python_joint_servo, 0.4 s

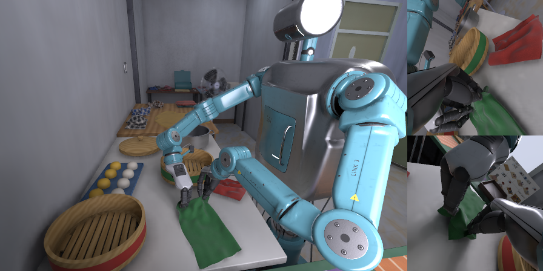R joints 69 9 -81 66 96 -59 -59, 463 61 823, -1 4 -100, -25 97 4, 0, tips 14 44 125, 22 49 125, 4 48 125. L joints 39 36 -62 122 38 -61 -11, 392 45 839, 26 3 -97, -23 97 -4, 0, tips 13 -39 125, 21 -50 126, 5 -52 125. Torso joints 303. Base. Camera 510 601 1274, -18 -92 -36, -98 18 3
right.servo_j([1.204, 0.155, -1.411, 1.157, 1.671, -1.025, -1.035])
right.gripper.move(0.000)
right.move_thumb(0.014, 0.044, 0.125)
right.move_index(0.022, 0.049, 0.125)
right.move_middle(0.004, 0.048, 0.125)
left.servo_j([0.684, 0.624, -1.073, 2.128, 0.659, -1.070, -0.193])
left.gripper.move(0.000)
left.move_thumb(0.013, -0.039, 0.125)
left.move_index(0.021, -0.050, 0.126)
left.move_middle(0.005, -0.052, 0.125)
torso.move(0.303)
base.move(0.000, 0.000, 0.000)

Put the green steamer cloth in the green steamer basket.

right.servo_j([1.203, 0.155, -1.410, 1.155, 1.671, -1.025, -1.037])
right.gripper.move(0.042)
right.move_thumb(0.016, 0.017, 0.125)
right.move_index(0.022, 0.077, 0.125)
right.move_middle(0.004, 0.078, 0.127)
left.servo_j([0.684, 0.623, -1.073, 2.129, 0.658, -1.071, -0.192])
left.move_thumb(0.018, -0.068, 0.112)
left.move_index(0.019, -0.030, 0.116)
left.move_middle(0.005, -0.043, 0.121)
